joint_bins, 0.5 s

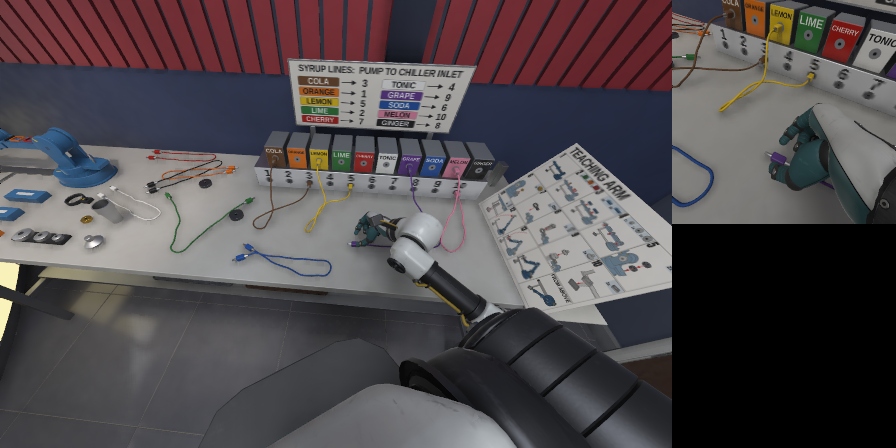R joints -16 41 132 26 -59 59, 414 -276 58, 21 45 -87, 93 -36 5, 16, tips 15 25 124, 16 68 126, 6 44 74, -10 40 66, -21 39 60. Torso joints 353. Base. Head -25 48. Camera 77 -38 600, 58 -28 -76, -42 -91 1

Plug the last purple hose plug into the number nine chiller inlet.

122 123 125 119 136 149 42 128 128 128 128 128 128 128 128 128 128 128 128 128 128 128 128 128 128 128 128 128
